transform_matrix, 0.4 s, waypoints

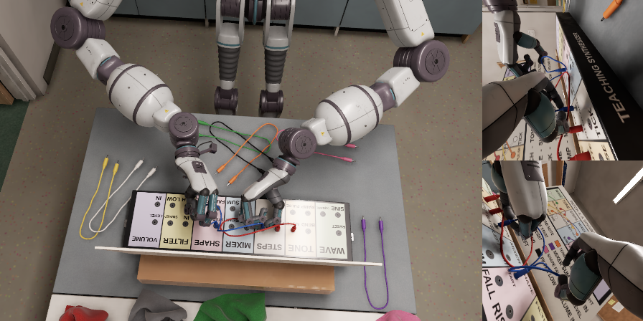R 751 -122 151, 83 -12 -54, 51 54 67, 12, tips 24 36 133, 26 81 135, 8 54 93. L 740 54 96, 84 19 -50, -26 96 -8, 0, tips 24 -44 133, 27 -71 136, 8 -54 93. Base. Camera 1060 -17 1194, -43 0 -90, -6 100 3
right matrix: -0.214 0.512 0.832 0.751 0.835 0.537 -0.116 -0.122 -0.506 0.670 -0.542 0.151; gripper: 0.012; thumb: 0.024 0.036 0.133; index: 0.026 0.081 0.135; middle: 0.008 0.054 0.093
left matrix: -0.469 -0.262 0.843 0.740 -0.202 0.962 0.186 0.054 -0.860 -0.083 -0.504 0.096; gripper: 0.000; thumb: 0.024 -0.044 0.133; index: 0.027 -0.071 0.136; middle: 0.008 -0.054 0.093
base: 0.000 0.000 0.000

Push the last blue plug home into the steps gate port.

right matrix: -0.214 0.512 0.832 0.751 0.836 0.537 -0.116 -0.122 -0.506 0.670 -0.543 0.150; gripper: 0.011
left matrix: -0.470 -0.261 0.843 0.740 -0.202 0.962 0.185 0.056 -0.859 -0.083 -0.505 0.090; thumb: 0.025 -0.053 0.130; index: 0.029 -0.060 0.131; middle: 0.008 -0.054 0.090
